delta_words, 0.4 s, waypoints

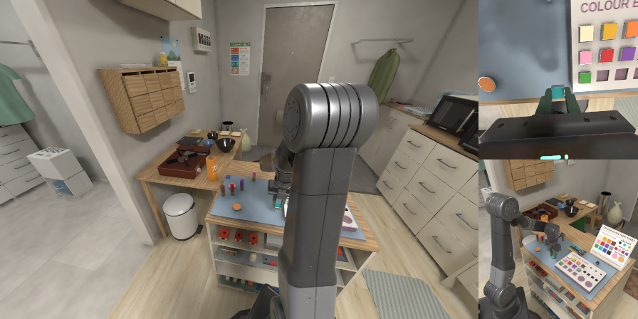R 176 550 505, -1 100 0, 98 1 -19, 25. Base. Camera 639, 0 52 85, 100 0 0

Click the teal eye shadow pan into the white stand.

R right 91 down 2 near 4 tipaway 0 close 25 B500500500
